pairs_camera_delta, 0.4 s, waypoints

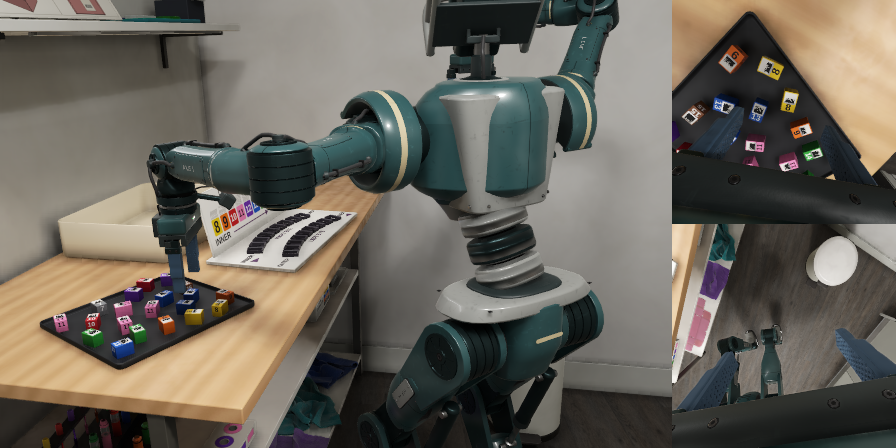R 356 -326 1625, 4 96 29, 89 -17 43, 110. L -267 92 1099, 4 95 30, -3 30 -95, 87. Base. Camera 1314, -4 -96 -29

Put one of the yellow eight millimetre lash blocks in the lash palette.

R: position x=+0 y=+0 z=+0 | L: position x=+9 y=+63 z=+13 rotation rx=-0.1 ry=-0.7 rz=-0.2 grip=-56 | base forward=+0 left=+0 turn_left=+0.0
